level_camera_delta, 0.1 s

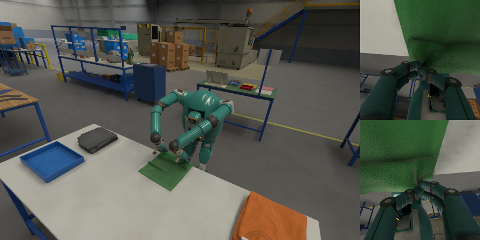R -94 840 1119, 18 82 53, -89 -10 45, 0, tips 0 -5 141, 12 8 145, -12 8 145. L 83 843 1010, 38 83 41, -82 9 57, 0, tips 0 7 142, 12 -8 145, -12 -11 145. Base. Camera 909, 2 45 89, 100 -5 0

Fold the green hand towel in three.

R499501500500500500500t500519489i500482490m500482491 L500501500500500500500t500479488i500519490m500521490 B500500500
